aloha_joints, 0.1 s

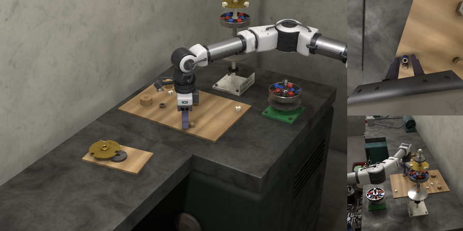R joints 26 95 -95 68 -84 87 27, 871 87 884, 0 0 -100, 26 -97 0, 31. Torso joints 618. Base. Camera 464 1569 1856, 25 -82 -52, -96 -27 -3
[0.453, 1.650, -1.663, 1.186, -1.463, 1.514, 0.463, 0.28, 0.618, 0.000, 0.000, 0.000]

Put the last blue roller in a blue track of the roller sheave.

[0.452, 1.650, -1.663, 1.186, -1.463, 1.514, 0.463, 0.26, 0.618, 0.000, 0.000, 0.000]
